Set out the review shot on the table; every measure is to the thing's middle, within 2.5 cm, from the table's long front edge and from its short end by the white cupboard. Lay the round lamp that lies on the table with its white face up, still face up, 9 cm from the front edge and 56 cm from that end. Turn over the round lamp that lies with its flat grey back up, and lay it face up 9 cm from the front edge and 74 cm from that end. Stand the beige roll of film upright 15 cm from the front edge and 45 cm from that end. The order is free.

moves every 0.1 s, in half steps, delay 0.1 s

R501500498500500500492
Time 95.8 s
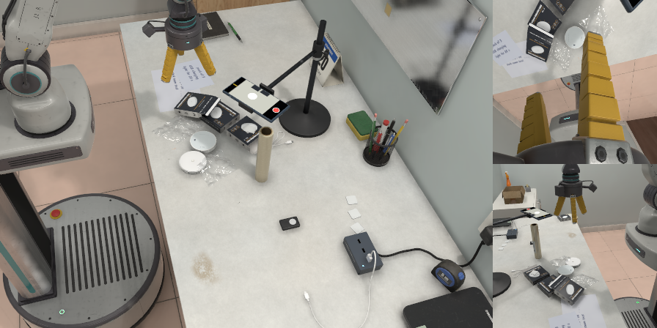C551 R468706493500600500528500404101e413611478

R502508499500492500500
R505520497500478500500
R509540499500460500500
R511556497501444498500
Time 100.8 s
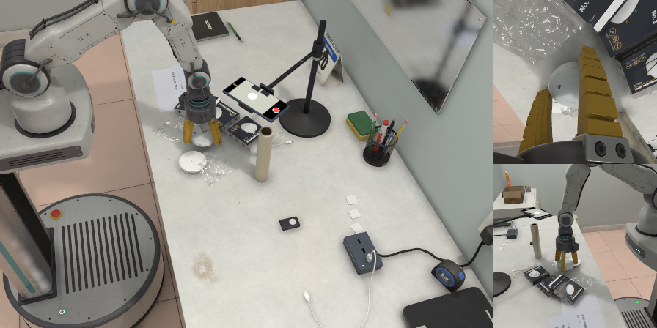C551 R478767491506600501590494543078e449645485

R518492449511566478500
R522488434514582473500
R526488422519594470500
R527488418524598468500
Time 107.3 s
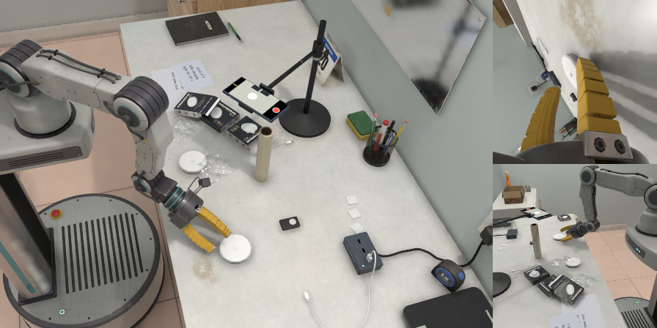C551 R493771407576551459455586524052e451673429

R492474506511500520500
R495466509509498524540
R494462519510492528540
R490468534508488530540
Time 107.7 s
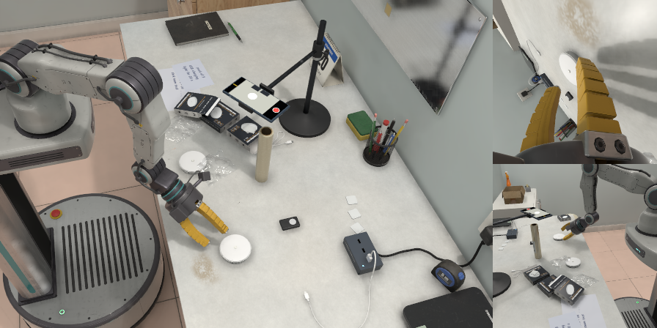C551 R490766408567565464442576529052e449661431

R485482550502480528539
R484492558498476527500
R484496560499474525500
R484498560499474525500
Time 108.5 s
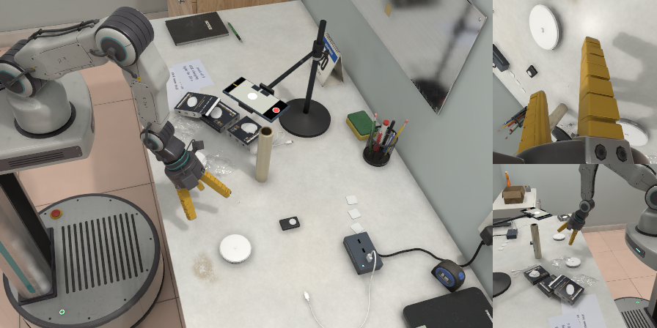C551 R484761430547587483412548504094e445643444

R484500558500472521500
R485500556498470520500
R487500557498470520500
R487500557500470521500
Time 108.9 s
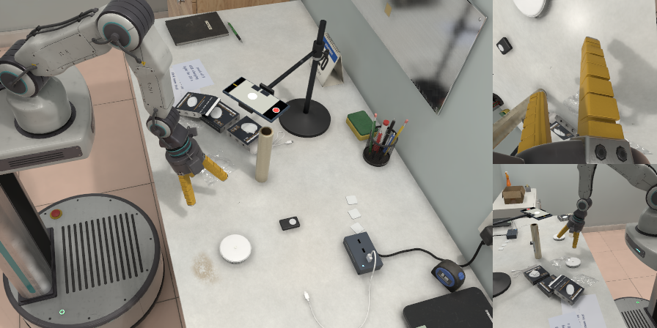C551 R480761442536593491407534484094e445639451

R486502554499470518500
R486502554499470518500
R486502554500470519500
R486500552499470518500
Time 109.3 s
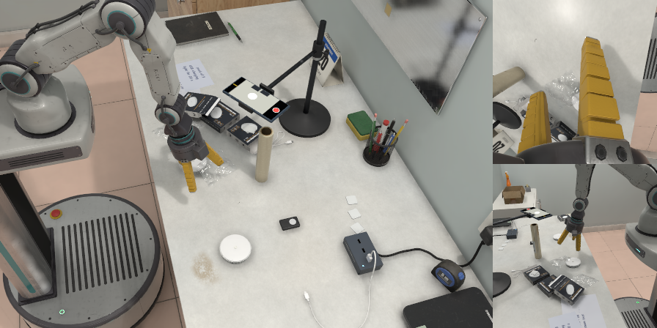C551 R477761453523597496410520463094e446638458

R486502552499470518500
R484502552499470518500
R485504550499470516500
R486502546499472516500
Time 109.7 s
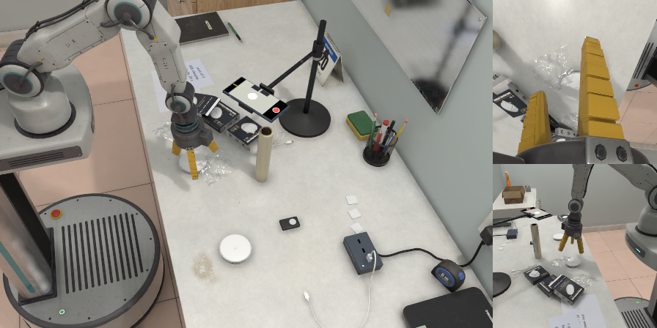C551 R473762464510599500418508443094e447638466

R490502541500476515500
R492502527499484510500
R497502511
R499500502500498500500
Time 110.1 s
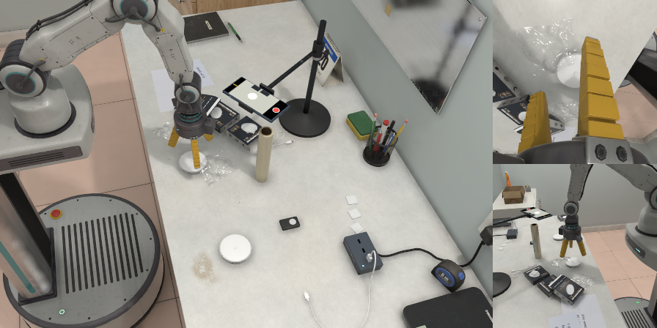C551 R471762473500600500429500429094e447639472

R501500498
R501500498500500500500
R499510498
R499526498
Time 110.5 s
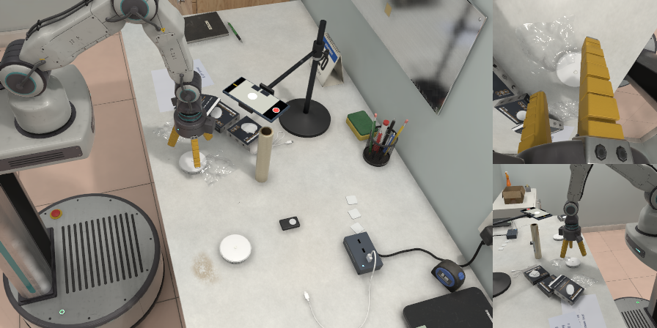C551 R471762473500600500430500429094e447639472

R499540498
R499548498
R499548498
R499544498
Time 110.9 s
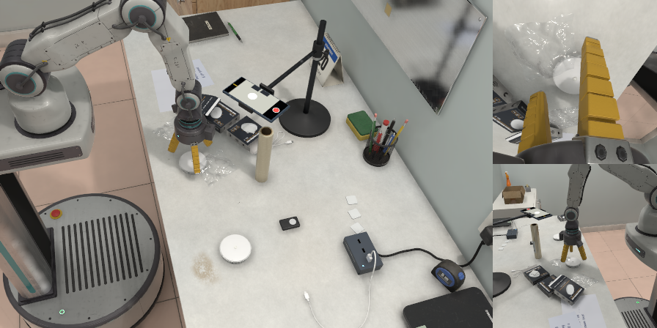C551 R470770473500600500430500429094e451646472

R499532498
hold
hold
hold
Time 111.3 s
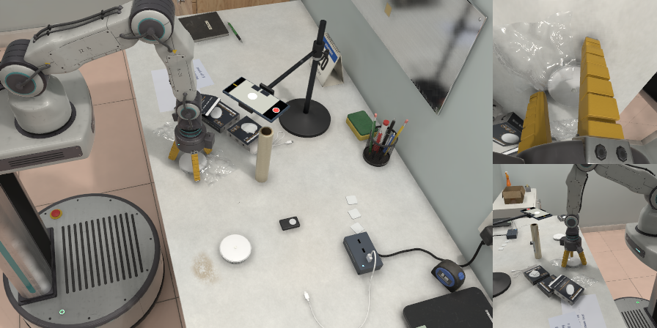C551 R470777473500600500430500429094e454652472

R500500500500502500478
hold
hold
hold
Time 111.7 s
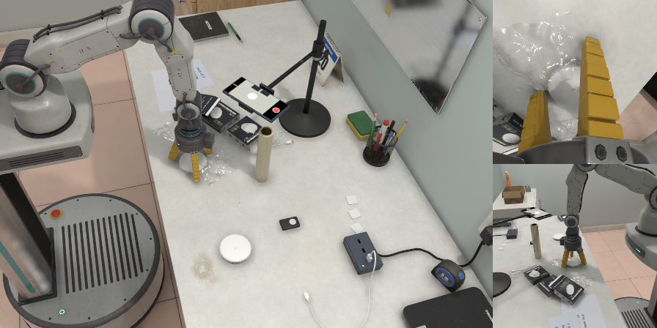C551 R470777473500600500429500429094e454651472

hold
hold
hold
hold
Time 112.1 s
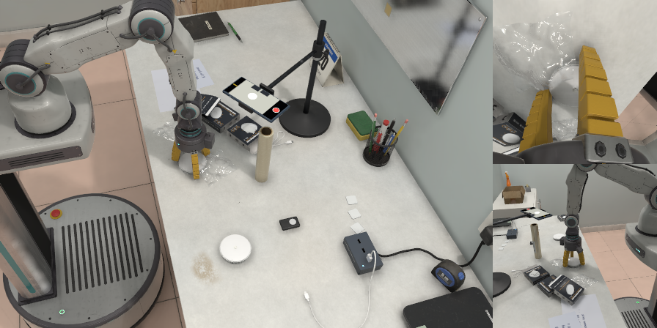C551 R470777473500600500429500429079e454651472

R494494500
R485488502500498500493
R479478502
R474468504500498500500
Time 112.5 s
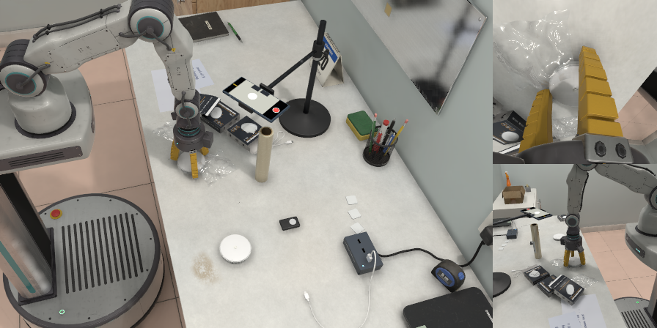C551 R469776473500600500430500429078e454650472

R474464504
R479470502
R485482500499498502500
R494492500
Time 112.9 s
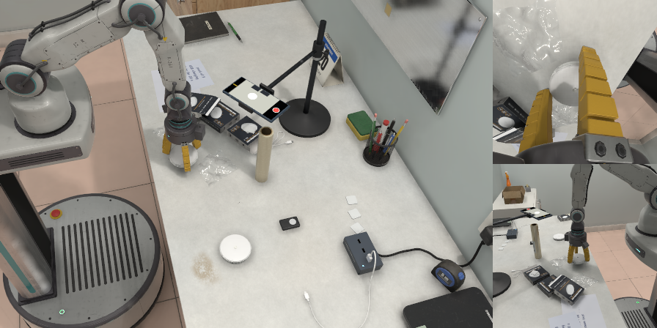C551 R464769474500600500430500428078e450643473

hold
hold
hold
R506500481500508500500
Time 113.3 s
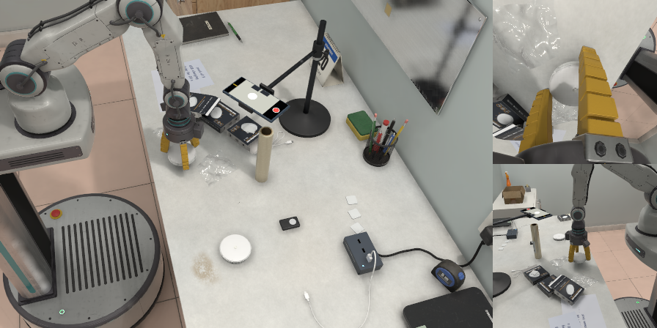C551 R463768474500600500431500428078e449642473

R511500457500514500500
R517502430500522500500
R522502413500528500500
R528502402500530500500
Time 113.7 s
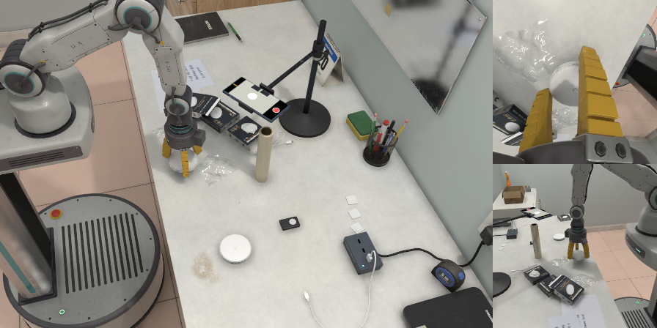C551 R465768465500600500424500435078e450643466

R529500398500530500500
R528500396501528498500
R527502397499526498500
R527504406500524500500
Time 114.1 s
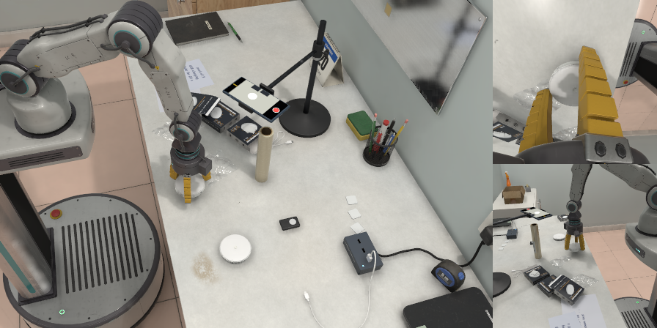C551 R471768444500600500412500453078e449645449

R523506419500520500500
R515518444500514500500
R509530469
R505536489499502498500
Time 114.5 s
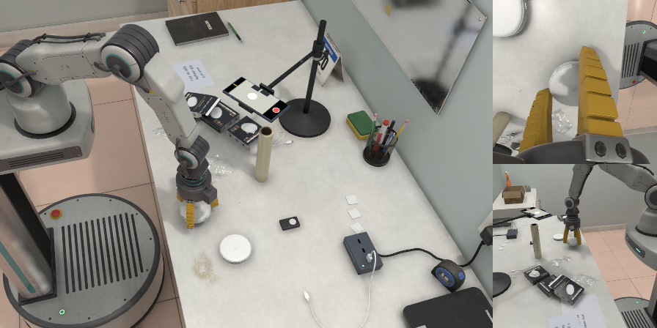C551 R476770426499600500406499467078e448651438

R501532498499500498511
R500520500
hold
hold
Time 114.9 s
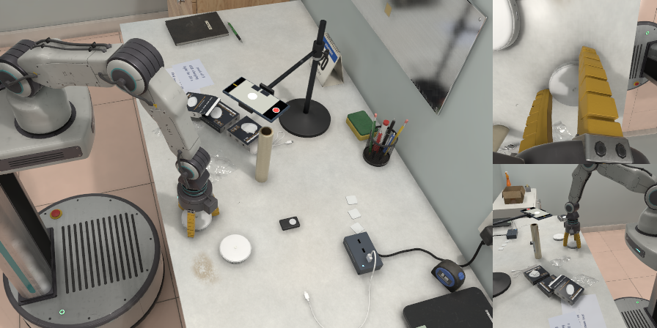C551 R476777425500600500405500467078e450656436

hold
hold
hold
hold
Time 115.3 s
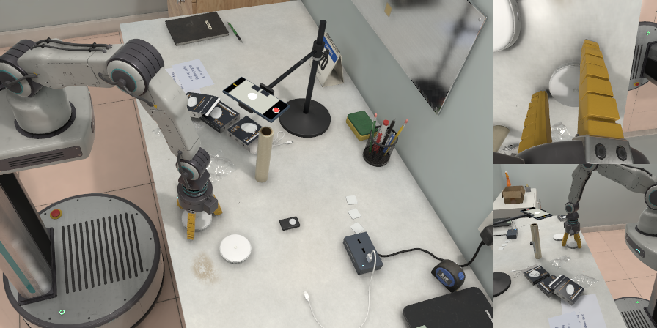C551 R477777425500600500405500467090e450656436

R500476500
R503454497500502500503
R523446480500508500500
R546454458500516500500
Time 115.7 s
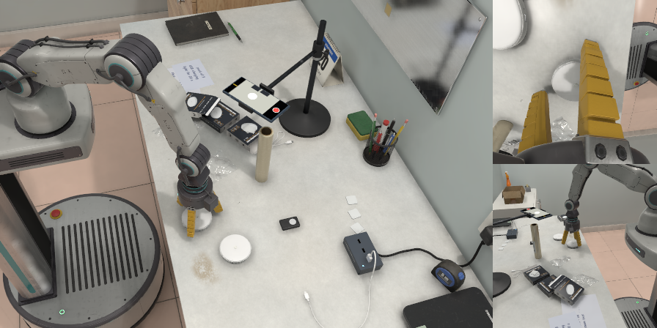C551 R477772424500600500405500468090e448653437

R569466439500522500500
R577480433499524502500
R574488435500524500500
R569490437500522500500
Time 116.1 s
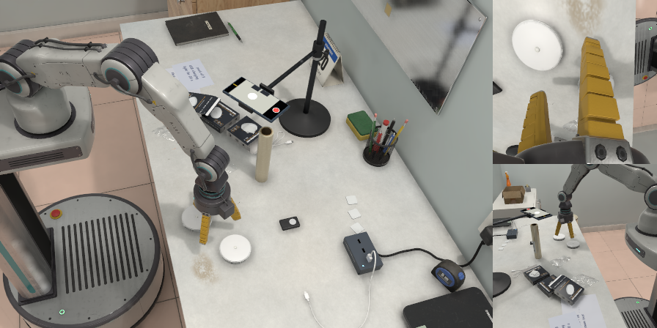C551 R490764413500600500402500482093e448656433

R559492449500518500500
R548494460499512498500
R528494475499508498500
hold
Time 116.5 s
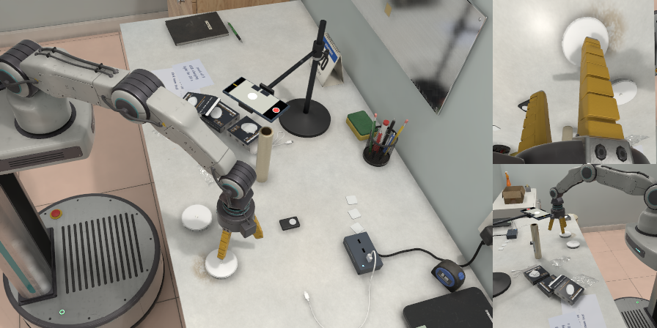C551 R503763402499600500400499495093e451671429

hold
R487508488500502500500
R472516475500506500500
R459524462500510500500
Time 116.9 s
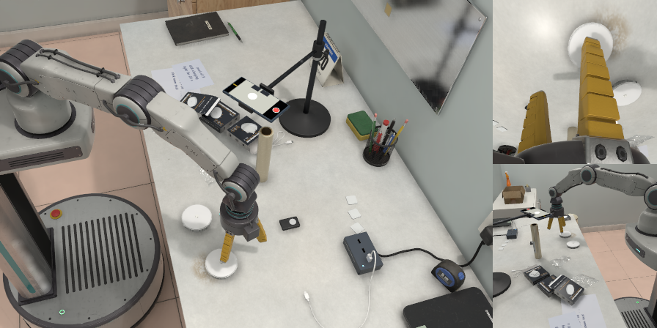C551 R503763399500600500400500498093e451673428

R458528458499512498500
R466536469498510499500
R480540483500506500500
R492542493
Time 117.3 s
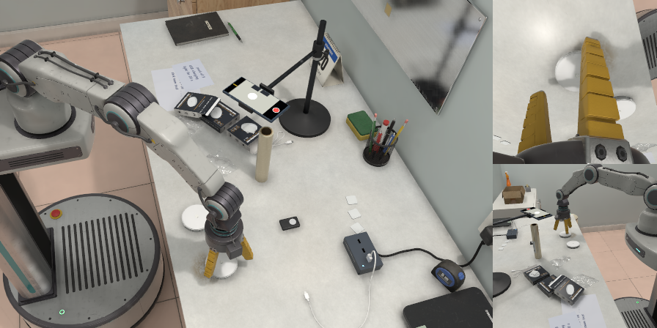C551 R495769392500600500400500505093e448673423

R499536498
R500522500
hold
hold
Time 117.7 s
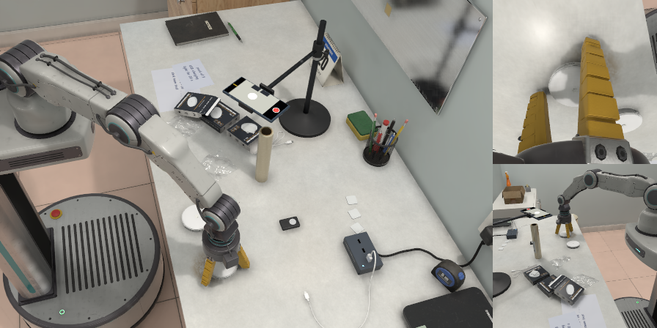C551 R494777391500600500400500507093e448680421

R501498502500500500479
hold
hold
hold
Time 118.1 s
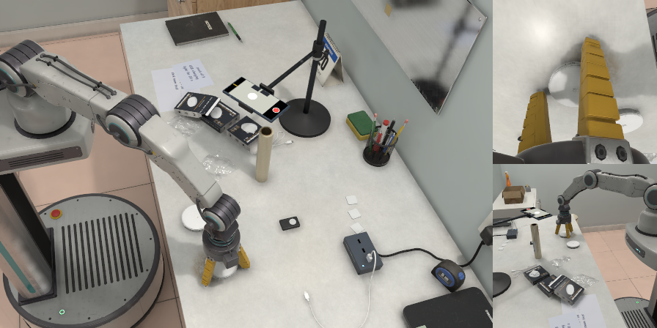C551 R494777391500600500400500506093e448680422

hold
hold
hold
hold
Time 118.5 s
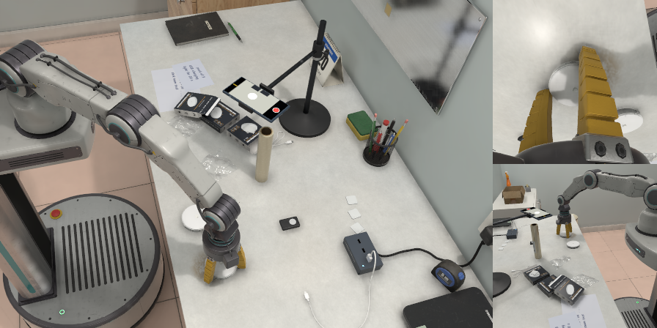C551 R494777391500600500400500506078e448680422

R500496500500500500492
R500482500
R500466500
R499458502
R498462501
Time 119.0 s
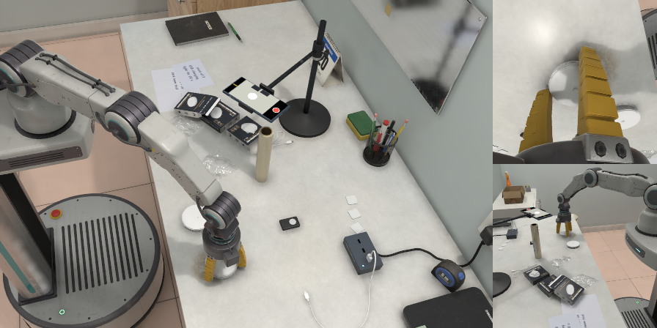C551 R494773391500600500400500506078e448677422

R499476502
hold
hold
R500500500
